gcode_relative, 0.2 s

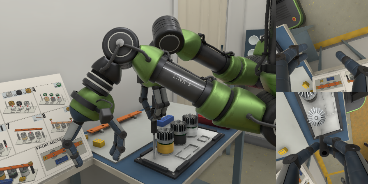R 389 202 148, -4 1 -100, -98 21 4, 7, tips 0 -12 145, 12 12 146, -12 13 146. L 369 430 125, 0 0 -100, 42 91 0, 62, tips 0 40 145, 12 -39 146, -12 -39 146. Base. Camera 2 701 375, 64 -73 -24, -75 -66 -4

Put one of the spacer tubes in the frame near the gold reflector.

T1 G91 G1 X0.2 Y0.8 Z-24.7 A0.0 B0.0 C0.0 S0.0
T2 G91 G1 X0.0 Y0.0 Z0.0 A0.0 B0.0 C0.0 S62.4
